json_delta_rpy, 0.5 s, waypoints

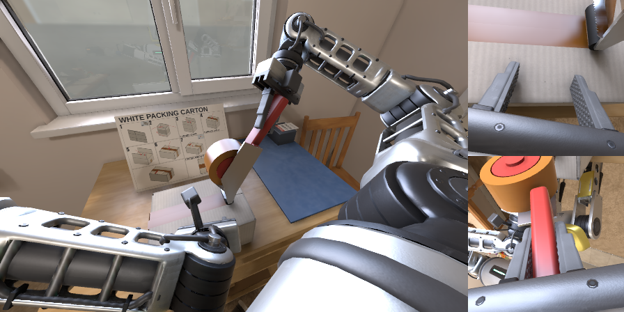R 295 -321 343, -20 61 -77, -31 -78 -54, 22. L 290 -146 140, 59 -37 -72, -53 -85 0, 60. Base. Head -42 38. Camera 104 -57 506, 59 -53 -62, -67 -74 0

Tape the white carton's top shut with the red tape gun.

{"right": {"position": {"x": -40.1, "y": -102.5, "z": -35.0}, "rotation": {"roll": 12.2, "pitch": -4.5, "yaw": -0.5}, "grip": 0.00}, "left": {"position": {"x": 0.6, "y": -0.2, "z": -4.9}, "rotation": {"roll": 0.6, "pitch": 0.7, "yaw": -0.1}}, "head": {"pan": 0.2, "tilt": 0.0}}
